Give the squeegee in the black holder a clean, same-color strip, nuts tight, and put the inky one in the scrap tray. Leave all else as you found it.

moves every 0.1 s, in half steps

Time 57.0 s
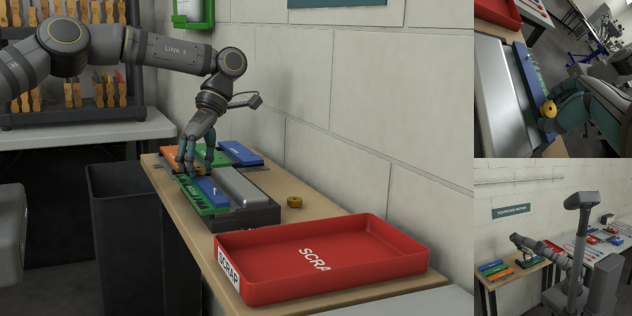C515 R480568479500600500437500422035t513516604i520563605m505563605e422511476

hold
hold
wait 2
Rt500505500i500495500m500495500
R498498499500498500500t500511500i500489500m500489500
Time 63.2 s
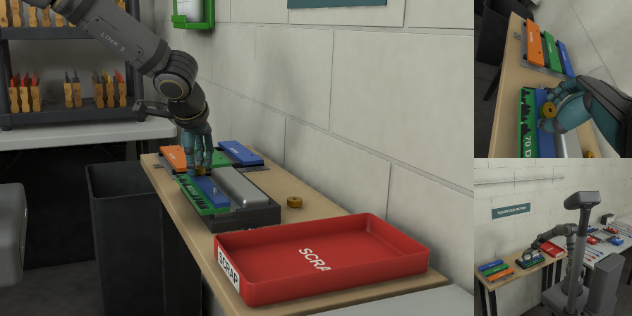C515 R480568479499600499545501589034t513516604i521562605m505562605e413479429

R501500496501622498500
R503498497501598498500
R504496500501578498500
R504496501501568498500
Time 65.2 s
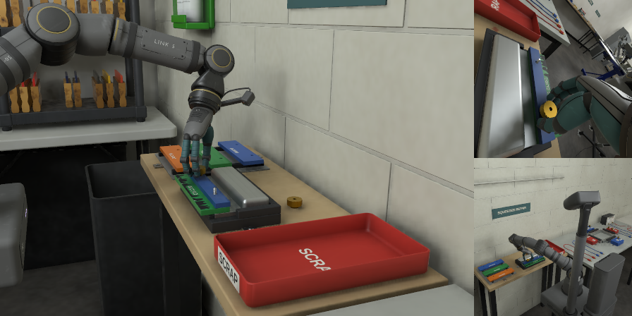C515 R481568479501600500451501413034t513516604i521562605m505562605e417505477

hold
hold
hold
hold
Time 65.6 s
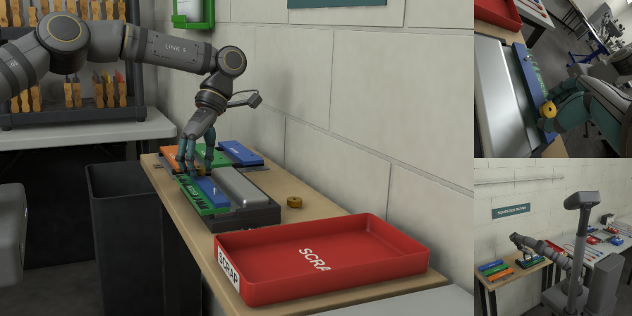C515 R480568479500600500437500422034t513516604i521562605m505562605e422509475

hold
Rt500506500i499495500m500494500
R501500498500498500500t500511500i499489500m500488500
R501500498500494500500t500512500i500489500
R501500498500490500500t500502499i500500499m500499499
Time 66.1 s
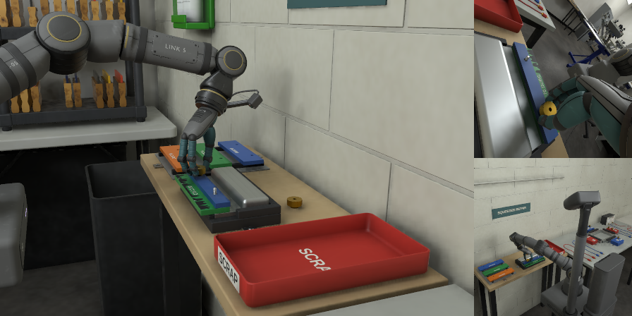C515 R480568479500600500438500422022t513521605i520556605m506556606e422509475

R501500498500482500500t501510497i499500499m500497497
R500500500500470500500t501518494i499496498m499493496
R501498498500452500500t502520493i499493498m499491496
R501498498500430500500t501520493i499490497m499489496
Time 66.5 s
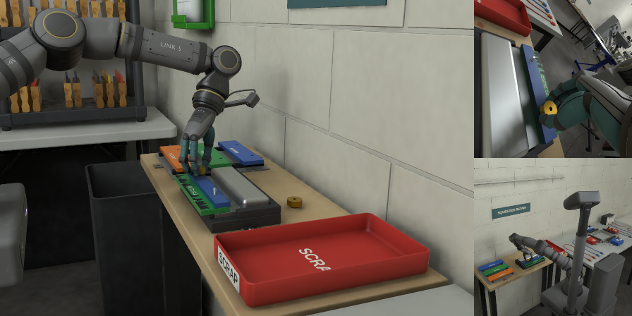C515 R480568479500600500447500415021t514523604i520556605m505556605e419507476

R501498498500406500500t500516495i499492498m500490496
R501498498500384500500t499512497i499494499m500492498
R501496498498372499500
R500498500498366499500t499513496
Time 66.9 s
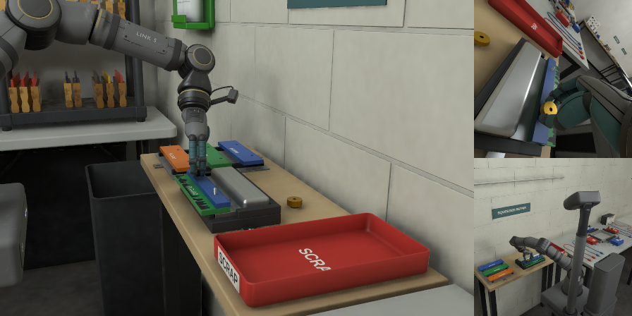C515 R481568479500600501507501400020t513523604i520555605m505556605e407497477

R498498499498364499500t500514496
R498498499500362500500
R498498499500362500500t500517495i499494498m501492496
R500500500500362500500t500519494i499493498m500491496
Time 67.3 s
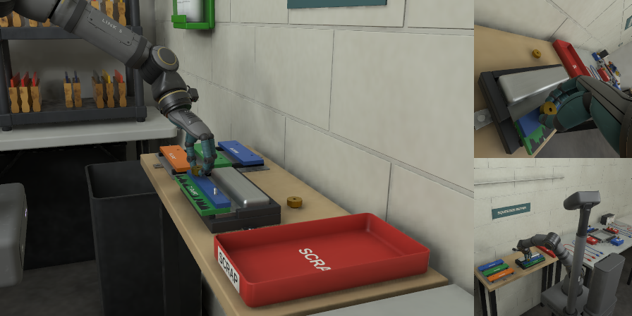C515 R481568479500600500574500433020t513522604i519555605m505555605e396484467

R497500501500362500500t500521493i499492498m500490496
R497500501502366501500
R498500499502386501500
R500498500501408498500i499492497
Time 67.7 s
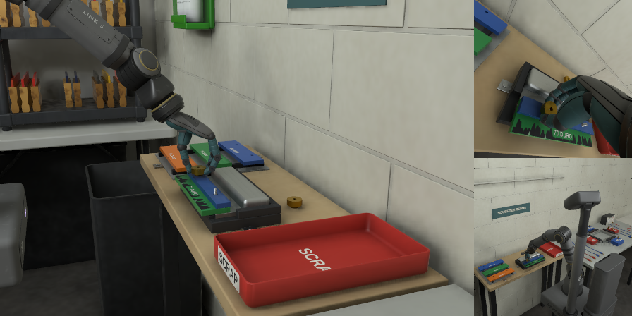C515 R480568479499600500600501501019t512524604i520555605m505556605e396476451

R503498499501424498500
R503498499501432498500
R503498497500434500500e529500443
R503498499500434500500
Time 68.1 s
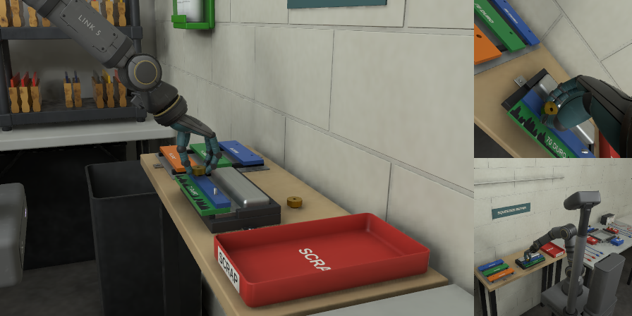C515 R480568479499600499593501537019t512524604i520555604m505556605e400474440

R503498499502434501500
R504498500504430501500
R504498501504414501500
R504498501504392501500
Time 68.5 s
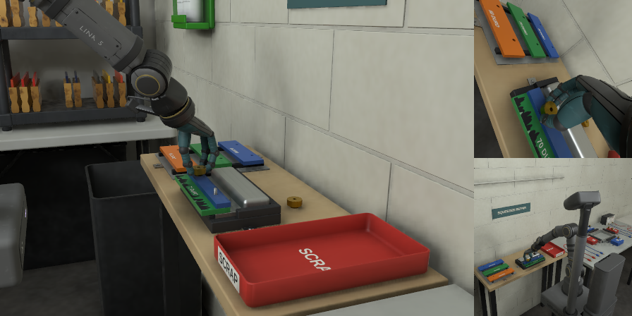C515 R480568479500600498572502569019t512524604i520555604m505556605e406476433

R504498501504376501500
R504498501504366501500
R504498501504364501500
R504498500504362501500
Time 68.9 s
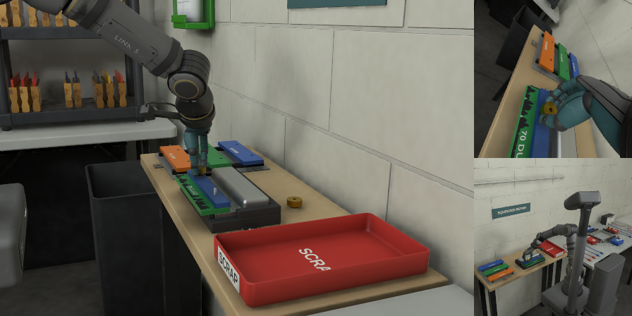C515 R480568479501600498512501599019t513523604i520554604m505555605e419483427

R503498499503362503500
R503498497501362503500
R503498499499364502500
R503498499499364502500
